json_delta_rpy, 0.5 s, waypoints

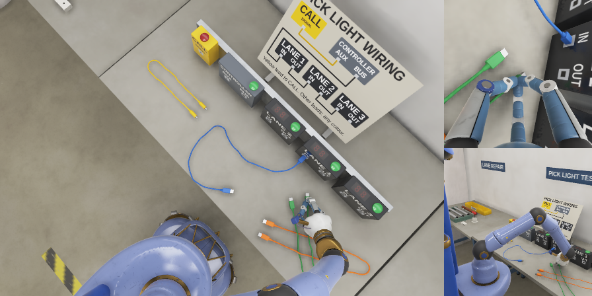R 601 -110 26, 40 53 -74, 91 -23 33, 0, tips 0 -8 144, 6 3 144, -5 3 144. Base. Camera 390 88 1143, 11 13 -98, 72 -69 -1

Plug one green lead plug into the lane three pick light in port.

{"arm": {"position": {"x": 5.2, "y": -3.9, "z": 8.6}, "rotation": {"roll": 0.7, "pitch": -0.4, "yaw": 0.1}, "grip": 0.02, "thumb": {"thumb_x": 0.0, "thumb_y": -3.9, "thumb_z": 0.5}, "index": {"index_x": 2.5, "index_y": 2.2, "index_z": 0.5}, "middle": {"middle_x": -3.8, "middle_y": 2.2, "middle_z": 0.5}}}
